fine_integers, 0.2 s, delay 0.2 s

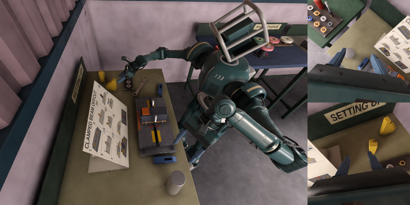R 574 -353 171, 67 -24 -70, -35 -94 0, 52. L 490 342 363, 56 14 -81, 24 -97 0, 74. Base. Camera 712 516 896, -29 -60 -75, -92 38 5
57405,-35343,17138,27387,-4923,11436,5235,48976,34181,36292,-29012,-3558,-9298,7446,0,0,0

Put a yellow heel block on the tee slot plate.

60189,-42756,14499,26048,-7528,10870,5235,48971,34181,36307,-29011,-3559,-9297,7446,8,18,0
